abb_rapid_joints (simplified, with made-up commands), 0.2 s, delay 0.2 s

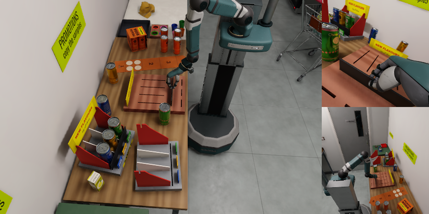R joints 59 58 129 -50 30, 319 -368 978, 35 1 -94, 13 -99 4, 1, tips 15 38 124, 24 54 125, 6 53 125. Torso joints 890. Base. Camera 1387 -263 2110, -61 -11 -78, -16 99 -1
MoveAbsJ [58.7,58.1,128.5,-50.1,30.0], v10, fine, tool0;
g_MoveTo 0.7;
Set_thumb [15.5,38.2,124.1];
Set_index [24.0,54.3,125.5];
Set_middle [6.0,53.5,125.4];
Set_torso [889.6];
Set_base [0.0,0.0,0.0];

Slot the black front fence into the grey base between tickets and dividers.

MoveAbsJ [58.7,57.4,128.9,-49.8,29.9], v20, fine, tool0;
g_MoveTo 0.0;
Set_thumb [15.5,46.5,121.2];
Set_index [23.2,50.2,123.4];
Set_middle [6.5,49.5,123.5];
